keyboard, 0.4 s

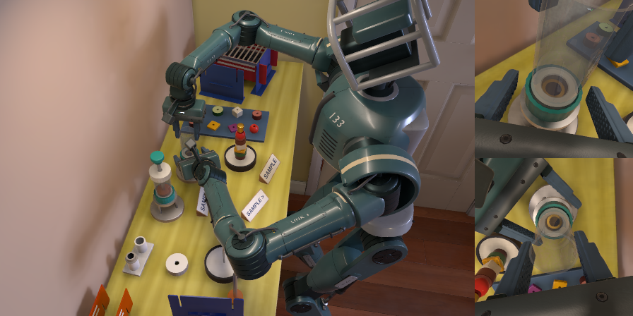R -147 911 915, 0 100 -1, -99 0 16, 46. L -146 997 913, -37 45 81, 91 1 41, 78. Base. Camera 1075, 0 74 67, 100 0 0

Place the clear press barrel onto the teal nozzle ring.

R> x6 L> d1 x28
